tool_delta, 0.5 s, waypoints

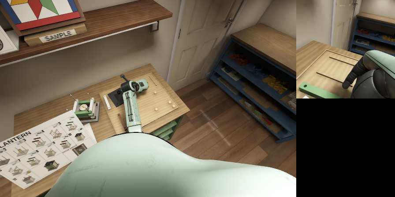R -71 772 621, -21 91 37, 86 0 51, 12, tips 19 34 149, 20 78 150, 8 52 89, -13 49 80. Base. Camera 840, 0 83 55, 100 0 0

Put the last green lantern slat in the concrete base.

R483499534500500501500t500501500i500500500m500500500r500500500 B500500500
